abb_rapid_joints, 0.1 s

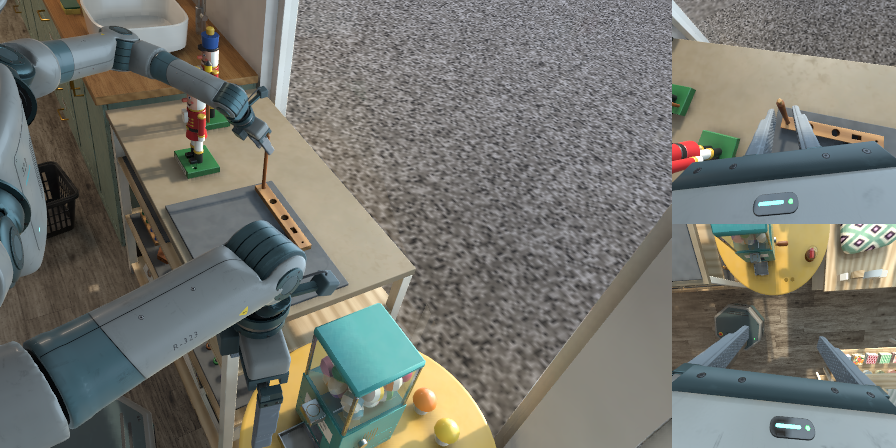R joints 3 115 8 117 117 -88 27, 408 -496 483, 0 0 -100, 0 -100 0, 128. L joints 62 58 -74 105 39 -80 82, 684 444 195, 49 30 -82, 53 -85 0, 32. Torso joints 897. Base. Camera 284 -872 1168, 35 66 -67, 93 -33 16
T_ROB_R: MoveAbsJ [3.3,115.2,7.5,117.0,117.4,-87.8,27.5], vmax, fine, tool0;
T_ROB_R: g_MoveTo 128.0;
T_ROB_L: MoveAbsJ [61.9,57.9,-73.8,105.4,39.1,-79.9,82.0], vmax, fine, tool0;
T_ROB_L: g_MoveTo 31.6;
Set_torso [896.5];
Set_base [0.0,0.0,0.0];

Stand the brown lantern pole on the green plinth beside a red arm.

T_ROB_R: MoveAbsJ [3.3,115.3,7.6,117.0,117.4,-87.8,27.5], vmax, fine, tool0;
T_ROB_L: MoveAbsJ [61.9,57.8,-73.8,105.2,39.2,-79.9,81.8], vmax, fine, tool0;
T_ROB_L: g_MoveTo 0.0;
